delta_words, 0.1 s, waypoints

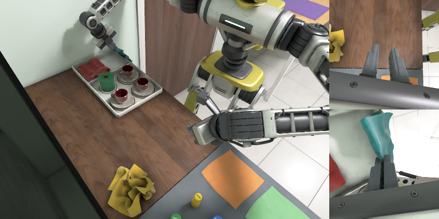R -223 659 963, 37 86 34, 64 -50 58, 2. L 112 510 368, -33 79 52, 84 0 54, 19. Base. Camera 750, 4 76 65, 100 -5 0

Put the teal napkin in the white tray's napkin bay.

R left 11 down 8 near 9 tipnear 1 tipleft 1 close 2 L right 0 tipaway 0 B500500500
